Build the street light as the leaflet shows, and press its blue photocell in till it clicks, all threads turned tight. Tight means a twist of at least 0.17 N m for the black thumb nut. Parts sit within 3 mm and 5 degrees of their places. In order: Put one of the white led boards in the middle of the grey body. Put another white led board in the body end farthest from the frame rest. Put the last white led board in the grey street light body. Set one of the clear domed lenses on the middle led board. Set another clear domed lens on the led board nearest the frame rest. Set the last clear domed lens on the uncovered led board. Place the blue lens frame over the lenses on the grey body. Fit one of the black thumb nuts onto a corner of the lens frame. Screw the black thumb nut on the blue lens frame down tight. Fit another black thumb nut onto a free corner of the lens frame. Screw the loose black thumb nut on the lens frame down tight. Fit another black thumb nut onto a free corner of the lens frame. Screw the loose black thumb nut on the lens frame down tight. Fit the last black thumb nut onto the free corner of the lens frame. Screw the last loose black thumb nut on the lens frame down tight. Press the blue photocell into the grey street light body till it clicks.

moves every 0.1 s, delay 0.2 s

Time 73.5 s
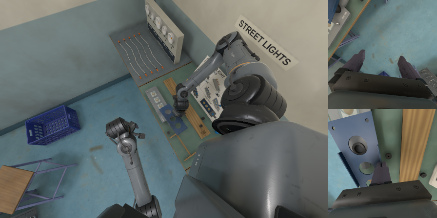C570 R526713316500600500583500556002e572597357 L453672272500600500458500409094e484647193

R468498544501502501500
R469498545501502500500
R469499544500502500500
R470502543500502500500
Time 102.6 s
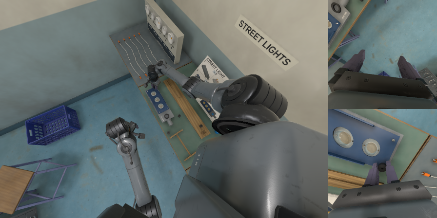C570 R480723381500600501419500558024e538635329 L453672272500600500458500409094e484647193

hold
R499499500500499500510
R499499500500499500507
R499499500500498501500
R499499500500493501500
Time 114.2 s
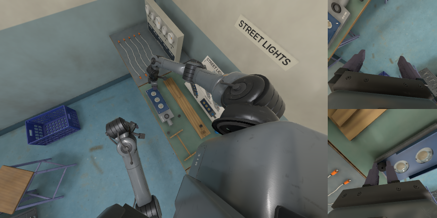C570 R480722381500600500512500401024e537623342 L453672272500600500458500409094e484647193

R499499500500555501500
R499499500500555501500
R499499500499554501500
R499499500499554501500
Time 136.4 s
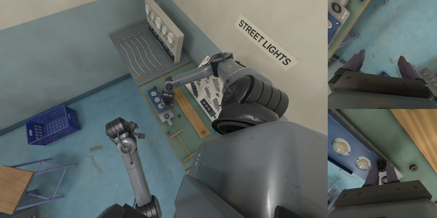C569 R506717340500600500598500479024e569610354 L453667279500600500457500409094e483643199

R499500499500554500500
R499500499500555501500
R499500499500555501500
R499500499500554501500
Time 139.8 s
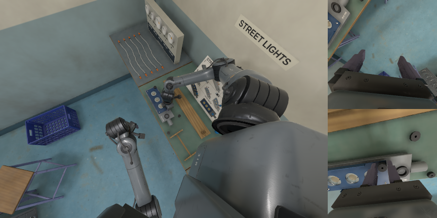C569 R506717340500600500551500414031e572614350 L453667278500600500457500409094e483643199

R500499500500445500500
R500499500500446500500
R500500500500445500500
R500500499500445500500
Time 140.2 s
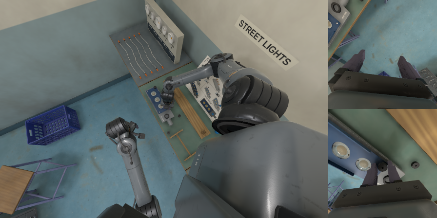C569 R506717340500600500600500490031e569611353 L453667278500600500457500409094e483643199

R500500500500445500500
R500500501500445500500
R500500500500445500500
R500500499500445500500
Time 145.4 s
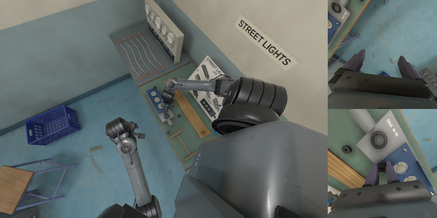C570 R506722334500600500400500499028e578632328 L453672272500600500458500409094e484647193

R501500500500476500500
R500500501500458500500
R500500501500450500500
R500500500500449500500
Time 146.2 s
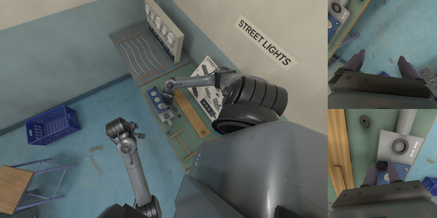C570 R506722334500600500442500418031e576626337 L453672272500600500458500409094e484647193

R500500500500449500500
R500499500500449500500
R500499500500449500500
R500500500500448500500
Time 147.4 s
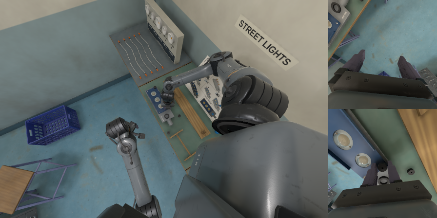C570 R506722334500600500600500505031e569614349 L453672272500600500458500409094e484647193

R500500500500449500500
R500500500500448500500
R500499500500448500500
R500499500500449500500
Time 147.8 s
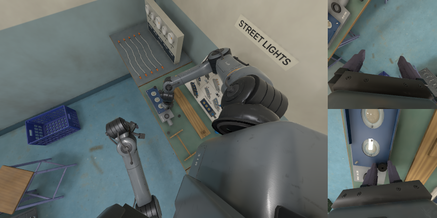C570 R506722334500600500559500581031e566611351 L453672272500600500458500409094e484647193

R500500500500449500500
R500500500500452500500
R500500500500470500500
hold
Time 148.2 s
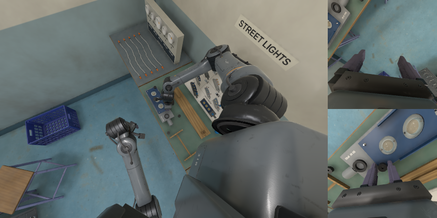C570 R506722334500600501485499599031e564609353 L453672272500600500458500409094e484647193

hold
R500500500499500500500
hold
hold
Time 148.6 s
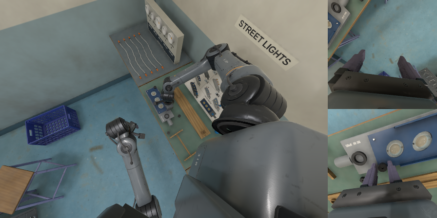C570 R506722334500600501460499591031e564608353 L453672272500600500458500409094e484647193

R500500500500500500489
R500500500500501500500
R500500500500502500500
R500500500500507500500
R500500500500524500500
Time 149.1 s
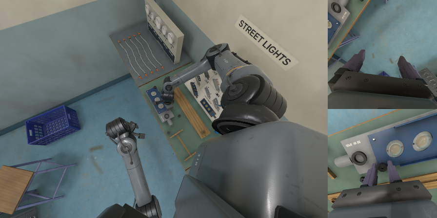C570 R506722334500600500460500592031e564608353 L453672272500600500458500409094e484647193

R500500500500542500500
R500500500500550500494
R500500499500551500500
R500500499500552500500
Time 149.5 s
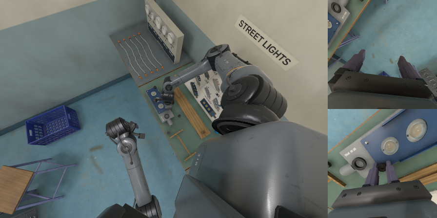C570 R506722334500600500494500600024e565609353 L453672272500600500458500409094e484647193

R500500499500552500500
R500500499500551500500
R500500499500551500500
R500500499500551500500
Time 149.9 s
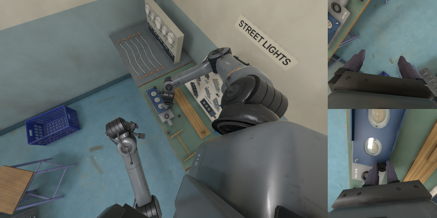C570 R506722334500600500566500575024e567611351 L453672272500600500458500409094e484647193

R500500499500552500500
R500500499499552500500
R500500499499551500500
R499500499500551500500
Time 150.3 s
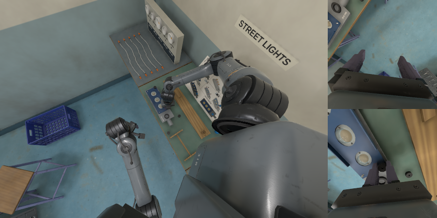C570 R506722334499600500600501507024e569614349 L453672272500600500458500409094e484647193

R499500499500552500500
R499500499499552500500
R499500499499551500500
R499500499499551500500
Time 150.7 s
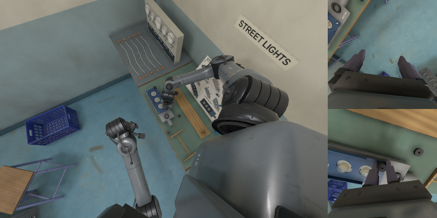C570 R506722334500600501575501434024e572617346 L453672272500600500458500409094e484647193

R499500499499552500500
R499500499500552500500
R499500499500551500500
R499500499500551501500
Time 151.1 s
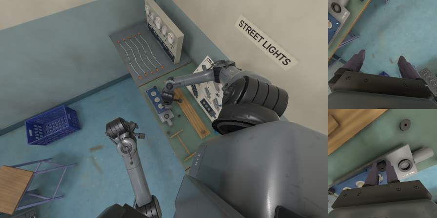C570 R506722334500600500507500400024e574621342 L453672272500600500458500409094e484647193

R499500500500552501500
R499500500500552500500
R499500500500551500500e503511487
R499500500500551501500
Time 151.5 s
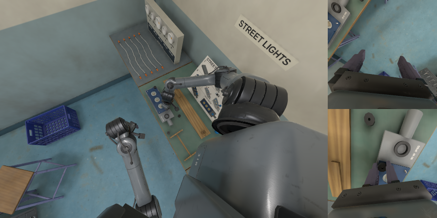C570 R506722334500600500435500424024e576626336 L453672272500600500458500409094e484647193

R499500500500548501500
R499500500500530500500
hold
hold
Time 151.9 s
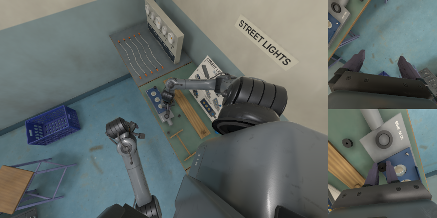C570 R506722334500600500400500490024e578631330 L453672272500600500458500409094e484647193

hold
R499499500500500500510
R499499500500500500507
R499499500500498501500
R500500500500493500500
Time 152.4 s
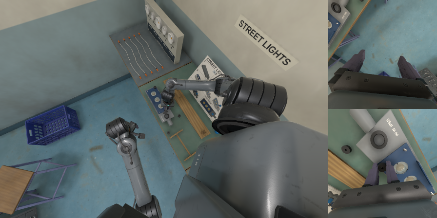C570 R506722334500600500400500500024e578632329 L453672272500600500458500409094e484647193

R501501500500474500500
R500500500500455500500
R500499501500447500500
R500500500500446500500
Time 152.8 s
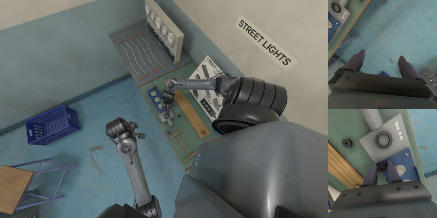C570 R506722334500600500404500472031e578631331 L453672272500600500458500409094e484647193

R500500499500445500500
R500500499500445500500
R500500500500445500500
R500500501500445500500
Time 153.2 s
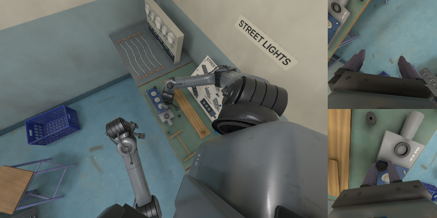C570 R506722334500600500456500410031e576625338 L453672272500600500458500409094e484647193

R500500500500445500500
R500500500500446500500
R501500500500446500500
R500500500500445500500
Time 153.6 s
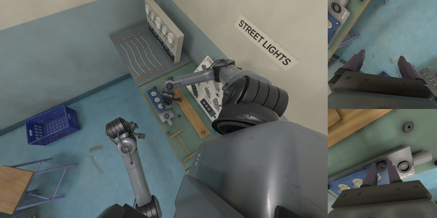C570 R506722334500600500537500407031e573620343 L453672272500600500458500409094e484647193

R500499500500445500500
R500499500500445500500
R500500500500445500500
R500500500500445500500
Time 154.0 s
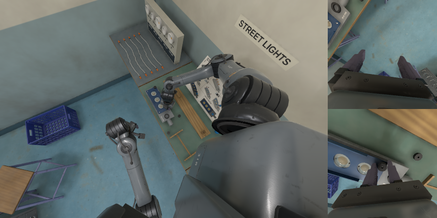C570 R506722334500600500594500465031e571616347 L453672272500600500458500409094e484647193

R500500500500445500500
R500500500500446500500
R500500500500446500500
R500500500500445500500
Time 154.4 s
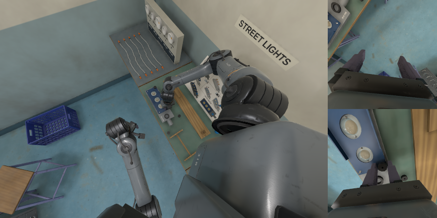C570 R506722334500600500589500546031e568613350 L453672272500600500458500409094e484647193

R500500500500445500500
R500500500500445501500
R500500500500445500500
R500500500500449500500
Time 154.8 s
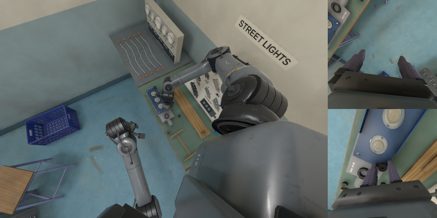C570 R506722334500600500526500596031e565610352 L453672272500600500458500409094e484647193

R499500500500469500500
R500500500500489500500
hold
hold
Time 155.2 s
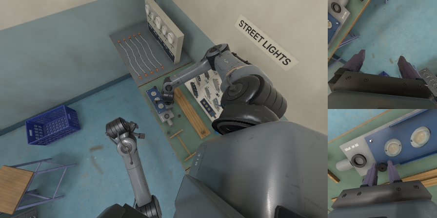C570 R506722334500600500468500595031e564608353 L453672272500600500458500409094e484647193

R500500501500501500489
hold
R500500500500502500500
R500500500500507500500
R500500500500524500493
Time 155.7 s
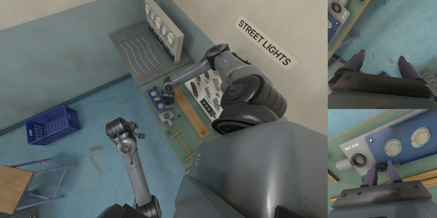C570 R506722334500600500468500595031e564608353 L453672272500600500458500409094e484647193

R500500500500542500500
R500500499500549500500
R500500499500551500500
R500500499500551500500
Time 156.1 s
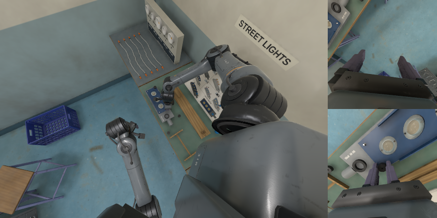C570 R506722334500600500493500600024e565609352 L453672272500600500458500409094e484647193

R500499499500551500500
R500499499500551500500
R500499499500551500500
R500499499500551500500
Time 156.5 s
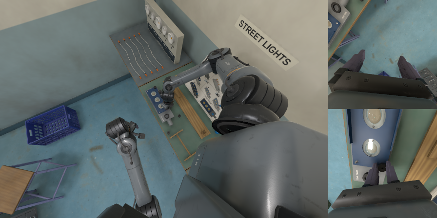C570 R506722334500600500572500570024e567612351 L453672272500600500458500409094e484647193

R500499499500551500500
R500499499500551500500
R499499499500551500500
R499499499500551500500
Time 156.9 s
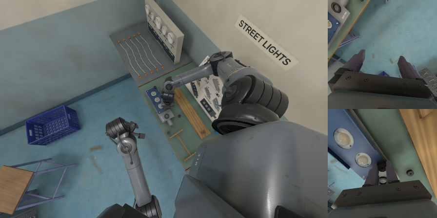C570 R506722334500600500600500499024e569614348 L453672272500600500458500409094e484647193

R499499499500551500500
R499499499500551500500
R499499499500551500500
R499499499500551501500
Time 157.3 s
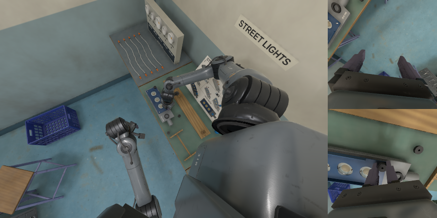C570 R506722334500600500571500430024e572618346 L453672272500600500458500409094e484647193

R499499499500551501500
R499499499500551500500
R499499499500551500500e504508492
R499499499500551500500
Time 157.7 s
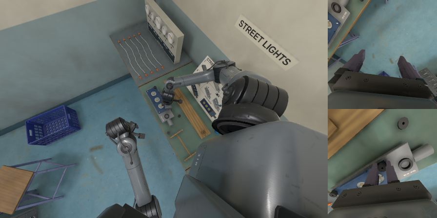C570 R506722334500600500502500400024e574622342 L453672272500600500458500409094e484647193

R499499500500551500500
R499499500500551500500
R499499500500551501500
R499499500500552501504
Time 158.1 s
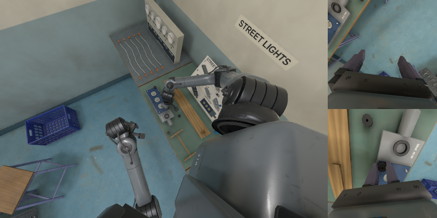C569 R506718340500600500431500427024e575621343 L453667278500600500458500409094e483643199

R499500500500548500500
R499500500500530500504
hold
R499500500500503500500
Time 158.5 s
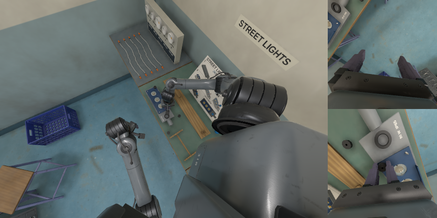C569 R506717340500600500400500494023e577626336 L453667278500600500457500409094e483643199

hold
hold
hold
hold
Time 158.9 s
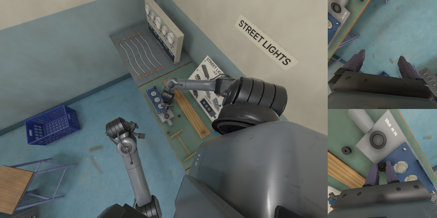C569 R506717340500600500400500503023e577627335 L453667278500600500457500409094e483643199

hold
hold
R498500500
hold
hold
R498500500500501500510
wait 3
R501498500500499500500
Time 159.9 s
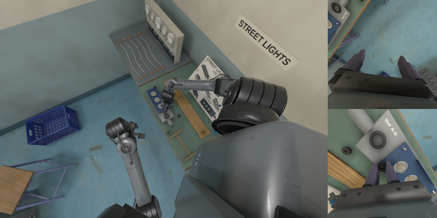C569 R506717340500600500400500504029e577627335 L453667278500600500457500409094e483643199

R502487500500492500500
R503477499500484500500
R510477495500471500500
R518483490500459500500e514474521
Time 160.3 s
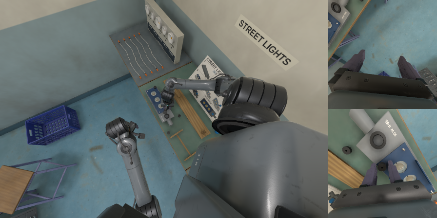C569 R506715340500600500400500499033e578626336 L453667278500600500457500409094e483643199

R523493486500454500500e514469523
R523500487500454500500e513473517
R523503487499454500500
R523504486499453500500
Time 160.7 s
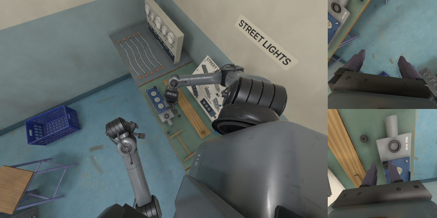C569 R512708336500600501416500446033e583616344 L453667279500600500457500409094e483643199

R523504487500453500500
R522505487500454500500
R520511488500454500500
R518517489500455500500
